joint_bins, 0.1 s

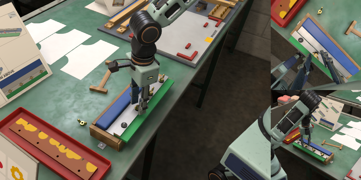R joints 22 43 59 120 -51 48 -8, 402 177 912, 0 0 -100, 97 -23 0, 40. Torso joints 385. Base. Camera 12 571 1520, 51 -49 -70, -65 -75 5

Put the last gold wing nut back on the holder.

130 126 131 128 131 130 126 74 128 128 128 128
